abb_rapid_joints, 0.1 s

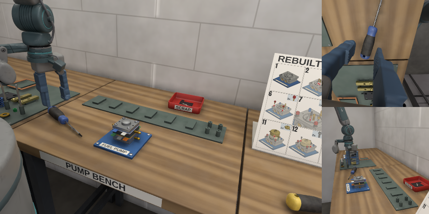R joints -18 30 133 1 17 -53, 401 122 70, 0 1 -100, -94 34 0, 47. Torso joints 291. Base. Camera -52 -417 372, 85 30 -43, 36 -93 7
MoveAbsJ [-18.1,30.4,132.7,1.3,16.6,-53.5], vmax, fine, tool0;
g_MoveTo 46.5;
Set_torso [290.6];
Set_base [0.0,0.0,0.0];

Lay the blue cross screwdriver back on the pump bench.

MoveAbsJ [-18.1,24.2,132.5,0.9,23.2,-53.1], vmax, fine, tool0;
g_MoveTo 67.6;
Set_base [0.0,-0.1,0.0];
